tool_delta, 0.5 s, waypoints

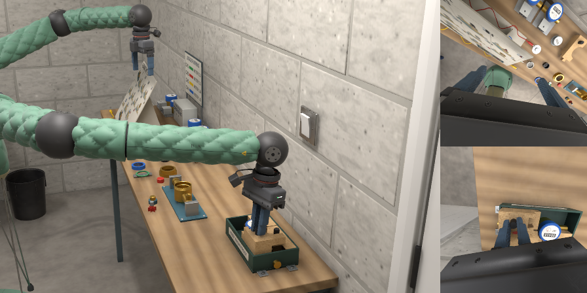R 98 661 1184, -11 99 -7, -58 -1 81, 15. L -303 453 2080, 0 100 0, 60 0 -80, 110. Camera 764, 0 35 94, 100 0 0

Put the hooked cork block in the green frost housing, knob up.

R498500513499500500485 L501500500
